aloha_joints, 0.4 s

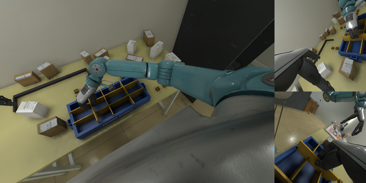R joints 55 15 -66 79 79 -63 -45, 432 40 88, -4 6 -100, -9 99 6, 0, tips 16 40 124, 21 55 126, 4 54 125. L joints 28 55 -14 114 64 -77 0, 468 310 216, 0 0 -100, -86 50 0, 96, tips 15 12 123, 21 -106 124, 4 -106 125. Torso joints 363. Base. Head -31 58. Camera 108 -36 604, 45 -27 -85, -52 -86 0
[0.494, 0.960, -0.239, 1.990, 1.125, -1.338, -0.005, 1.00, 0.015, 0.012, 0.123, 0.021, -0.106, 0.124, 0.004, -0.106, 0.125, 0.964, 0.255, -1.156, 1.387, 1.382, -1.104, -0.786, 0.00, 0.016, 0.040, 0.124, 0.021, 0.055, 0.126, 0.004, 0.054, 0.125, 0.363, 0.000, 0.000, 0.000, -0.544, 1.013]

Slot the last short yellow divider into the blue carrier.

[0.495, 0.959, -0.240, 1.989, 1.125, -1.338, -0.005, 1.00, 0.015, 0.012, 0.123, 0.021, -0.106, 0.124, 0.004, -0.106, 0.125, 0.949, 0.247, -1.161, 1.360, 1.379, -1.089, -0.812, 0.00, 0.017, 0.050, 0.120, 0.020, 0.048, 0.123, 0.004, 0.049, 0.123, 0.363, 0.000, 0.000, 0.000, -0.544, 1.013]
